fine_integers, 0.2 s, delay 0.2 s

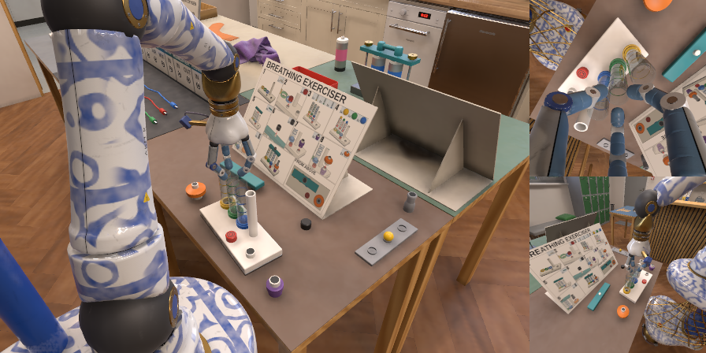R 379 278 162, 0 0 -100, 98 18 0, 28, tips 0 -23 147, 19 11 147, -19 11 146. Base. Camera 44 -307 658, 47 64 -61, 79 -61 -3
37920,27788,16191,-20152,-24099,44,2810,0,-2254,14682,1864,1069,14653,-1930,1081,14647,0,0,0

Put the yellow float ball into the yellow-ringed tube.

38451,27061,17935,-20151,-24098,44,3443,0,-2656,14682,2321,1374,14654,-2273,1296,14648,7,-16,-2
